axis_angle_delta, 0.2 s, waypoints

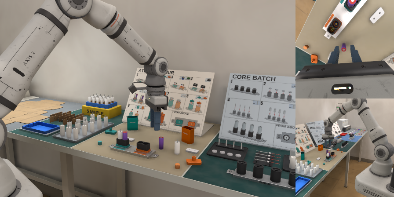R 626 -35 894, 0 0 -100, 45 90 0, 31. Base. Camera -61 -696 1208, 68 70 -21, 72 -70 0

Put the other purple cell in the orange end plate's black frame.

position: 1.6 -1.3 -0.7; rotation: 0.00 -0.02 1.00 12.0
